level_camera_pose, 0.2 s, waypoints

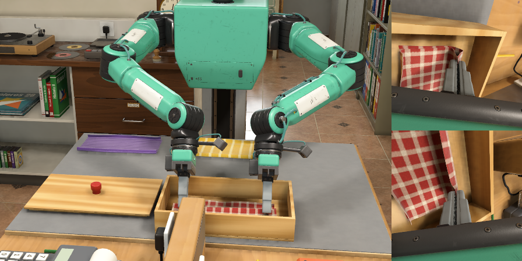R -33 650 1163, -3 84 -55, -9 -55 -83, 2. L 166 652 1140, -6 84 -54, -10 -55 -83, 2. Base. Camera 711, 0 37 93, 100 0 0
R492662541497584445491445417002 L541663535494584446490445417002 B500500500

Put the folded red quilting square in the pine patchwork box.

R492667538497583445492445417018 L541667533494583445490445417018
